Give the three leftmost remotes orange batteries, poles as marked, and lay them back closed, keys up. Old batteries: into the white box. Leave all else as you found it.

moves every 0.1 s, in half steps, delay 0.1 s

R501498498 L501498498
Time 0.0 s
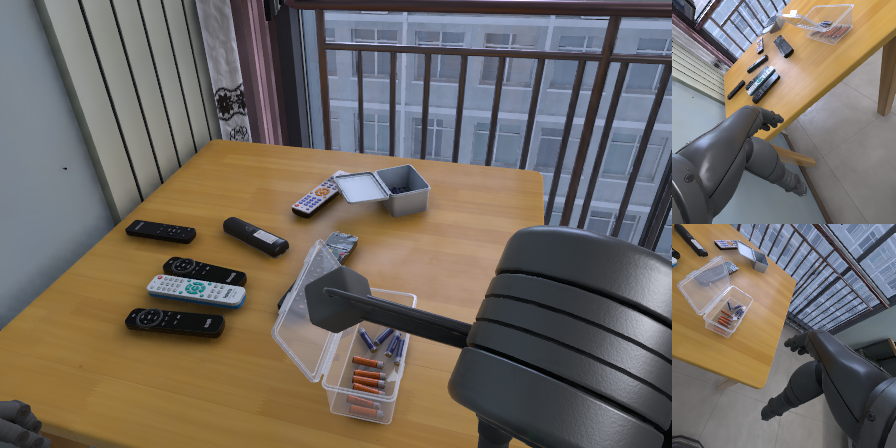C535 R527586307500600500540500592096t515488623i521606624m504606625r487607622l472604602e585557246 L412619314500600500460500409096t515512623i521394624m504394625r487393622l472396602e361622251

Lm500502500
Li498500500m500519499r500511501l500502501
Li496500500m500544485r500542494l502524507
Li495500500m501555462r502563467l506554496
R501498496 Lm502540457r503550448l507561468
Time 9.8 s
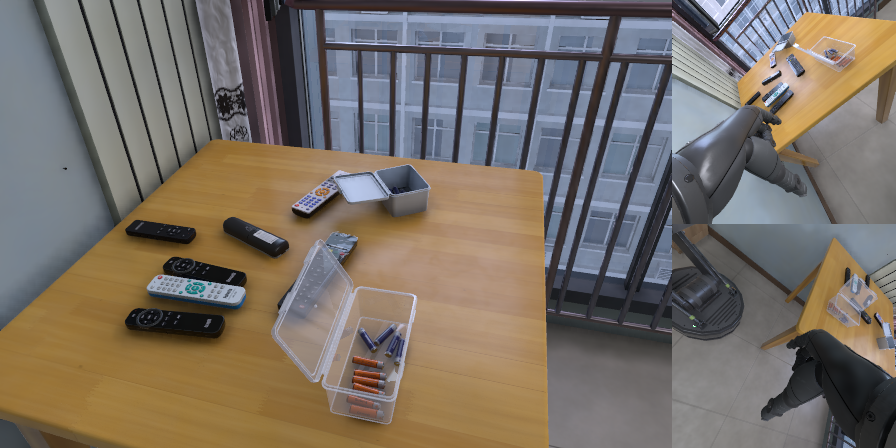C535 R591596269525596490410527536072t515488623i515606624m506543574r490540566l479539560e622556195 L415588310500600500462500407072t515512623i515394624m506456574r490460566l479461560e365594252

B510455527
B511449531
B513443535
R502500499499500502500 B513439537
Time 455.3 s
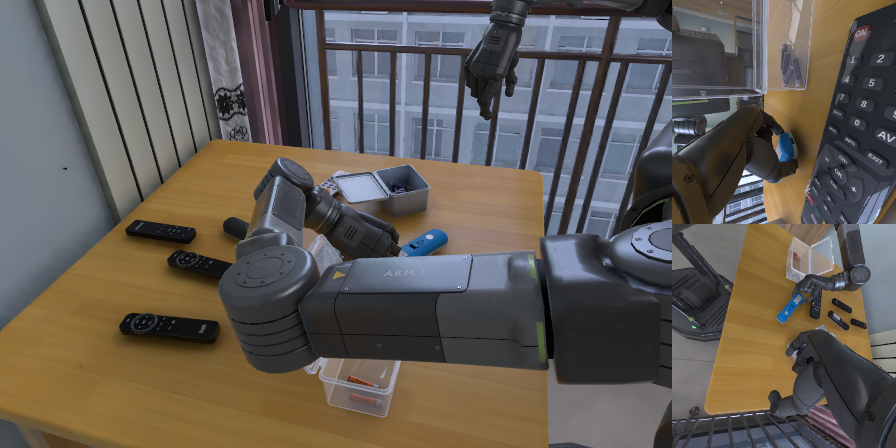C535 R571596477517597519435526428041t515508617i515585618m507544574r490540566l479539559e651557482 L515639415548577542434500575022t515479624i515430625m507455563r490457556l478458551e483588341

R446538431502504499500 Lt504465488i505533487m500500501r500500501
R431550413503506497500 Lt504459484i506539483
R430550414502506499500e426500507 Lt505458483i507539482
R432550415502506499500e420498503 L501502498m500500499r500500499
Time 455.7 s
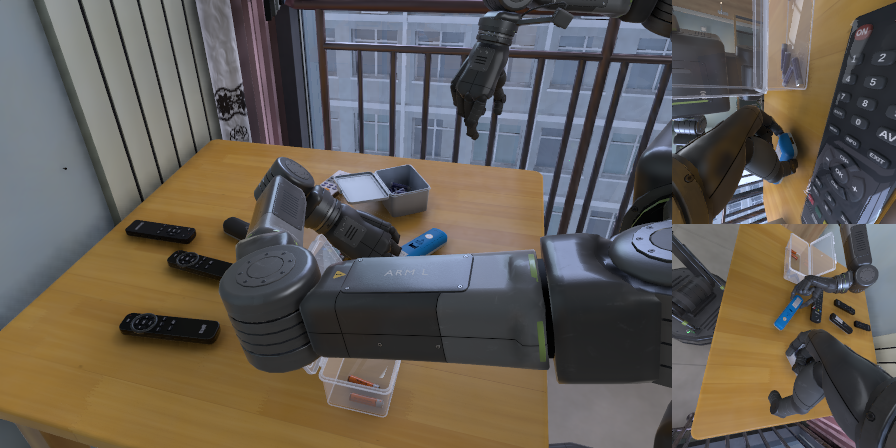C535 R560604464519596520433528431041t515508617i515585618m507544574r490540566l479539559e639557484 L515639415548577542434500575020t515478624i514430625m506455563r490457557l478458551e483588341

R432550415502506499500e413500499 L501506498t504459483l501500499
R432548417502506501500e408504494 L501508498
R432550417502506501500e404508488 L501508498
R432550417502506499500e400506481 L502508499
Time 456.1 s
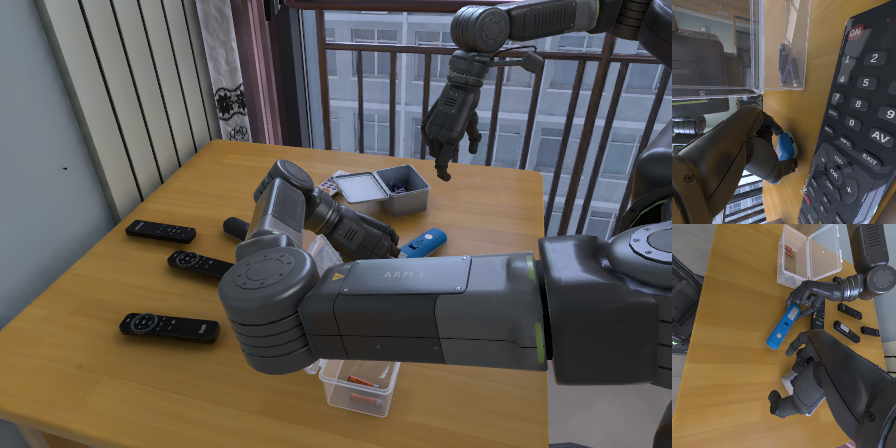C535 R548613449521596520431529433041t515508617i515585618m507544574r490540566l479539559e625557483 L515640415548576543434500575020t515478624i514430625m507455563r490457556l478458551e483589341

R435552420501506498500e401508475
R450556439500504500500e427520480
R469558460e452530487
R488538484501502502500e477520494
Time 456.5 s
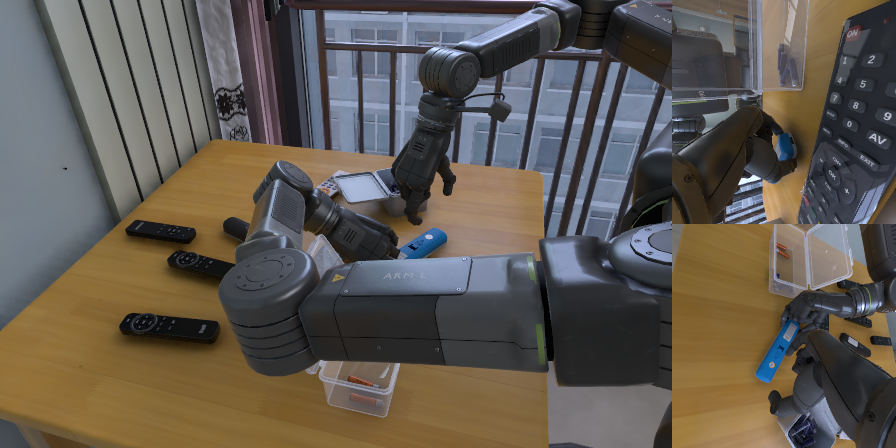C535 R535625434524595520429531436041t515508617i515585618m507544574r490540566l479539559e606559479 L515640415548576543434500575020t514478624i514430625m507455562r490457556l478458551e483589341

R497512495
hold
R502496501500500500500
hold
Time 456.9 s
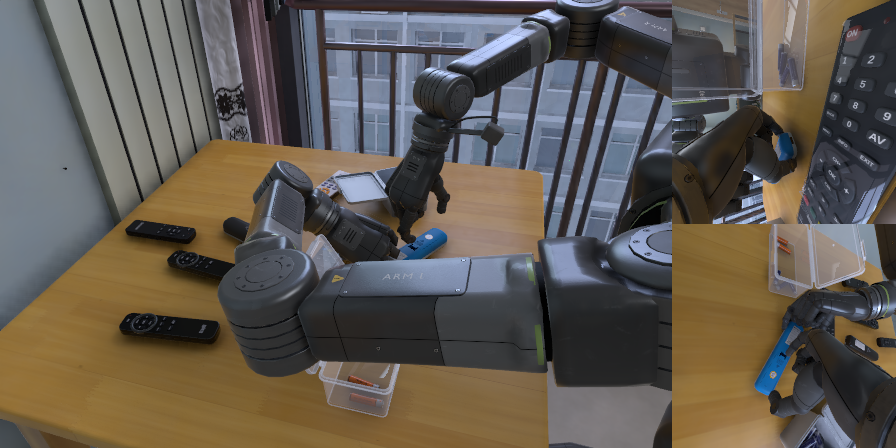C535 R533630431523595521429531437041t515508617i515585618m507544574r490540566l479539559e603562478 L515640415548576543434500575020t514477624i514429625m507455562r490457556l478458551e483589341

R502498501
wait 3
R500508500
R498516501500498500500
R498518501
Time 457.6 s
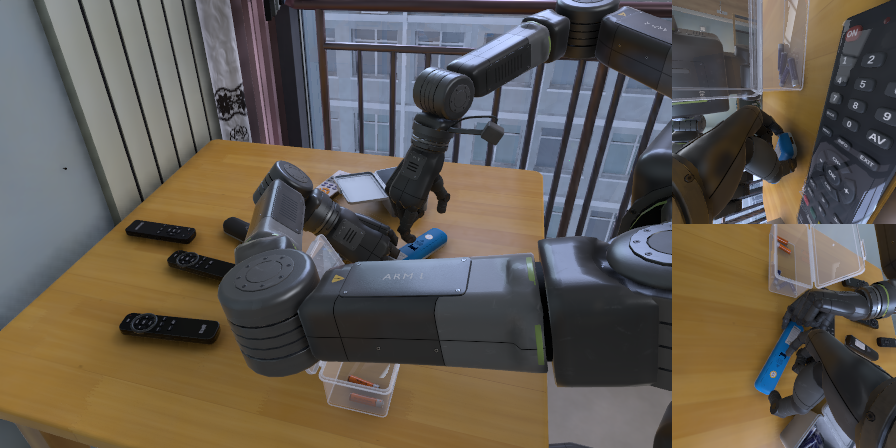C535 R533630431523595520429531437041t515508617i515585618m507544574r490540566l479539559e603562478 L515640415548576543434500575020t514477624i514429625m507455562r490457556l478458551e483589341

R500512500
R502510499
R502508499
R504506501
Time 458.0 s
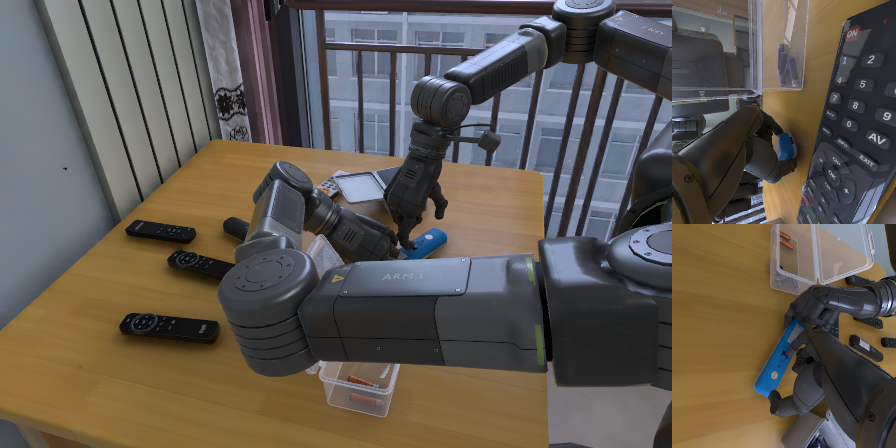C535 R532633432523595521429531436041t515508617i515584618m507544574r490540566l479539559e602564478 L515640415548576543434500575020t514477624i514429625m507455562r490457556l478458551e483589341

R507504504
R509504505i500503501
R507504504t500502497i500501498
Rt500506500i501495500m500500499r500500499l500501500
